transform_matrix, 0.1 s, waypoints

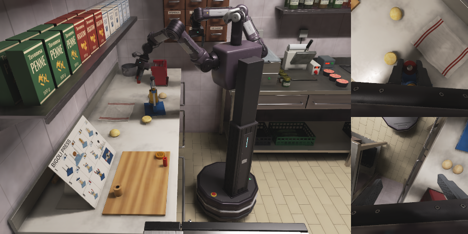R 440 74 430, 0 0 -100, 0 100 0, 110. L 327 595 310, -9 43 -90, 98 20 0, 23. Base. Camera -1268 1086 973, 77 -37 -51, -45 -90 -2
right matrix: -1.000 0.000 -0.002 0.440 0.000 1.000 -0.002 0.074 0.002 -0.002 -1.000 0.430; gripper: 0.110
left matrix: -0.177 0.981 -0.086 0.327 0.882 0.196 0.428 0.595 0.436 0.000 -0.900 0.310; gripper: 0.023
base: 0.000 0.000 0.000

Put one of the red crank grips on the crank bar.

right matrix: -1.000 0.000 0.000 0.439 0.000 1.000 -0.001 0.074 0.000 -0.001 -1.000 0.430
left matrix: 0.010 1.000 0.004 0.324 0.900 -0.011 0.435 0.554 0.436 0.000 -0.900 0.342; gripper: 0.000
